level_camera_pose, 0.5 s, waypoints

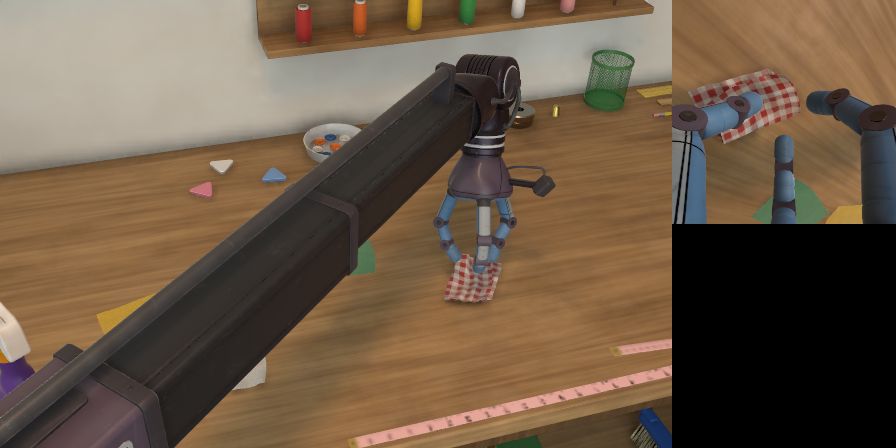R 199 712 865, 0 94 -34, -87 -17 -46, 42, tips 0 -29 147, 26 15 146, -25 14 147. Camera 1580, 0 60 80, 100 0 0
R550678466500594466413483454042t500500500i500500500m500500500

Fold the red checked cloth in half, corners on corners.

R552678473507595468424484437027t500509499i492495499m508496499
